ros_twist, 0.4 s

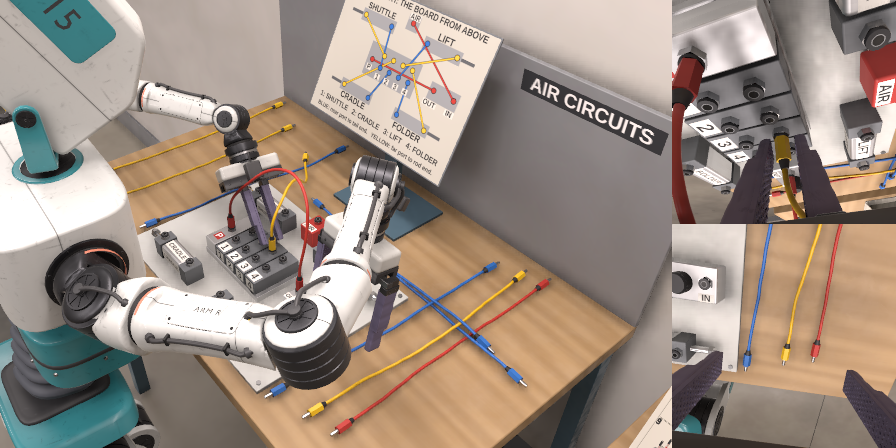R 383 -326 179, -21 -1 -98, 6 -100 0, 128. L 447 19 78, -8 -65 -76, 99 -12 -1, 23. Base. Camera -70 -924 1000, 45 62 -64, 81 -59 0

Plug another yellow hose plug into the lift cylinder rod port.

right_twist: {linear: {x: 0.000, y: 0.000, z: 0.000}, angular: {x: 0.00, y: 0.00, z: 0.00}}
right_gripper: {position: 0.128}
left_twist: {linear: {x: 0.020, y: 0.069, z: 0.096}, angular: {x: 0.10, y: 0.08, z: 0.08}}
left_gripper: {position: 0.023}
cmd_vel: {linear: {x: 0.000, y: 0.000}, angular: {z: 0.000}}
